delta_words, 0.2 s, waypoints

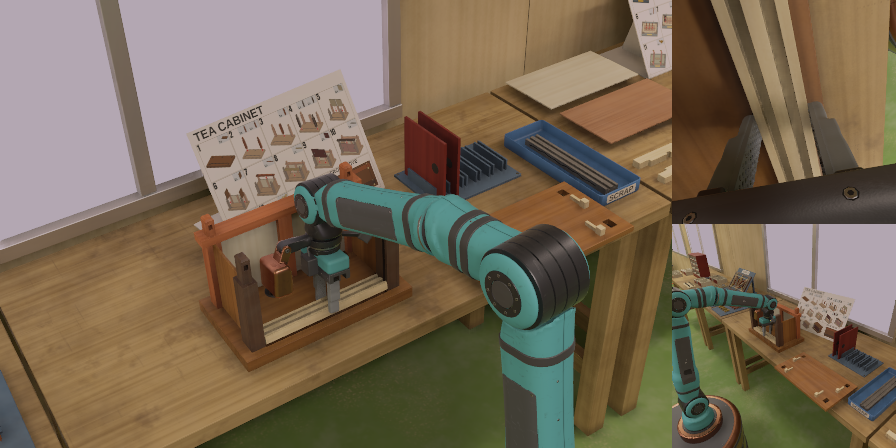R -78 1190 1356, -1 99 -14, 52 -12 -85, 39. Base. Camera 2042, -3 59 80, 100 5 0

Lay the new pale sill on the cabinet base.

R left 1 down 2 away 1 tipright 1 close 10 B500500500
